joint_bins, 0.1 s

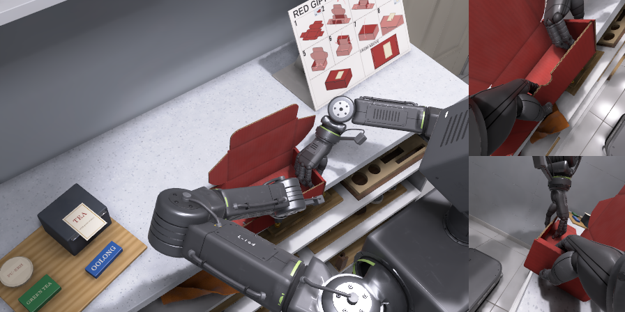R joints 46 40 -62 86 105 -70 -54, 436 -104 873, -30 14 -94, 5 99 13, 5, tips 9 30 104, 17 47 104, 4 48 102, -10 47 101, -24 50 91. L joints 91 26 -123 118 47 -60 94, 399 46 874, -23 6 -97, -94 26 24, 23, tips 17 -49 99, 17 -83 105, 3 -85 104, -10 -81 102, -23 -81 89. Torso joints 768. Base. Camera -92 536 2021, 49 -36 -79, -59 -81 1

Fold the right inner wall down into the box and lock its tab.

128 127 128 126 128 128 127 0 127 124 130 127 130 129 127 129 129 128 128 128 128 128 129 128 128 128 128 128 128 128 25 128 128 128 128 128 128 128 128 128 128 128 128 128 128 128 128 128 128 128
